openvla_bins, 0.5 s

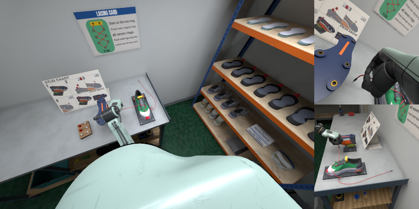R -308 48 818, -8 44 89, -16 -89 43, 0, tips 22 48 130, 25 63 131, 8 54 75, -13 51 67. Base. Camera 822, 0 -59 -81

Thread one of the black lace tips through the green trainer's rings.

130 128 132 126 136 140 0 128 124 130 128 131 130 128 128 128 128 129 128 128 128 128
